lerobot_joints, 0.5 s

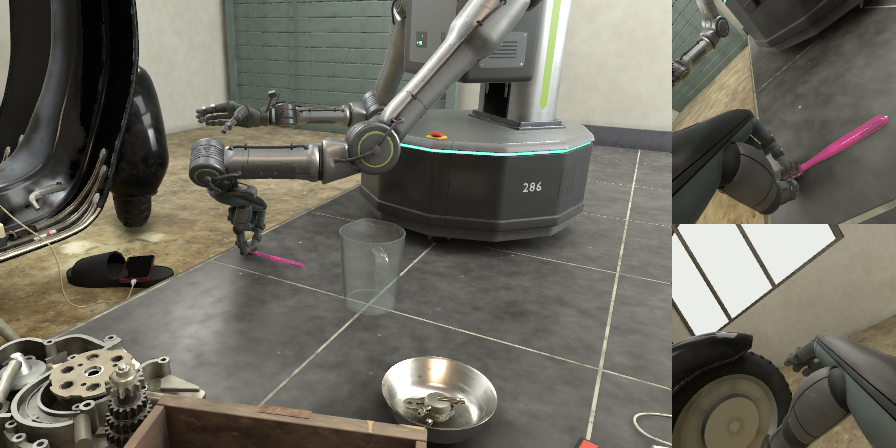R joints -2 36 95 -34 -10 136, 661 -509 210, 85 45 -26, 52 -80 31, 114, tips 18 -13 147, 25 124 148, 5 125 149, -15 125 145, -33 123 122. L joints 39 4 54 41 -107 -119, 619 130 21, 6 -5 -100, 66 75 0, 9, tips 18 -38 148, 19 -75 149, 8 -54 74, -12 -52 66, -26 -50 61. Torso joints 61. Camera 712 1261 485, -24 -91 -34, -97 26 1
{"right_j1.pos": -1.9, "right_j2.pos": 35.8, "right_j3.pos": 94.9, "right_j4.pos": -34.1, "right_j5.pos": -9.9, "right_j6.pos": 135.8, "right_grip.pos": 100, "right_thumb_x.pos": 17.8, "right_thumb_y.pos": -12.6, "right_thumb_z.pos": 147.0, "right_index_x.pos": 25.1, "right_index_y.pos": 124.1, "right_index_z.pos": 148.4, "right_middle_x.pos": 4.7, "right_middle_y.pos": 124.6, "right_middle_z.pos": 149.1, "right_ring_x.pos": -14.9, "right_ring_y.pos": 125.1, "right_ring_z.pos": 144.7, "right_little_x.pos": -33.4, "right_little_y.pos": 122.9, "right_little_z.pos": 122.4, "left_j1.pos": 39.1, "left_j2.pos": 3.7, "left_j3.pos": 53.9, "left_j4.pos": 40.8, "left_j5.pos": -106.9, "left_j6.pos": -118.7, "left_grip.pos": 8, "left_thumb_x.pos": 18.2, "left_thumb_y.pos": -37.9, "left_thumb_z.pos": 147.9, "left_index_x.pos": 18.7, "left_index_y.pos": -75.3, "left_index_z.pos": 149.2, "left_middle_x.pos": 7.8, "left_middle_y.pos": -54.0, "left_middle_z.pos": 74.2, "left_ring_x.pos": -12.0, "left_ring_y.pos": -51.5, "left_ring_z.pos": 66.2, "left_little_x.pos": -26.4, "left_little_y.pos": -50.1, "left_little_z.pos": 60.5, "t1.pos": 60.9}

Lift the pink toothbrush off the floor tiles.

{"right_j1.pos": -1.9, "right_j2.pos": 35.8, "right_j3.pos": 94.9, "right_j4.pos": -34.1, "right_j5.pos": -9.9, "right_j6.pos": 135.9, "right_grip.pos": 100, "right_thumb_x.pos": 17.7, "right_thumb_y.pos": -12.6, "right_thumb_z.pos": 147.0, "right_index_x.pos": 25.1, "right_index_y.pos": 124.1, "right_index_z.pos": 148.4, "right_middle_x.pos": 4.7, "right_middle_y.pos": 124.6, "right_middle_z.pos": 149.1, "right_ring_x.pos": -14.9, "right_ring_y.pos": 125.1, "right_ring_z.pos": 144.7, "right_little_x.pos": -33.4, "right_little_y.pos": 122.9, "right_little_z.pos": 122.4, "left_j1.pos": 42.7, "left_j2.pos": 5.0, "left_j3.pos": 52.8, "left_j4.pos": 42.8, "left_j5.pos": -108.8, "left_j6.pos": -117.1, "left_grip.pos": 20, "left_thumb_x.pos": 18.1, "left_thumb_y.pos": -26.1, "left_thumb_z.pos": 148.0, "left_index_x.pos": 18.7, "left_index_y.pos": -86.6, "left_index_z.pos": 149.2, "left_middle_x.pos": 7.8, "left_middle_y.pos": -51.0, "left_middle_z.pos": 79.2, "left_ring_x.pos": -12.0, "left_ring_y.pos": -48.5, "left_ring_z.pos": 73.2, "left_little_x.pos": -25.4, "left_little_y.pos": -47.1, "left_little_z.pos": 66.5, "t1.pos": 61.0}
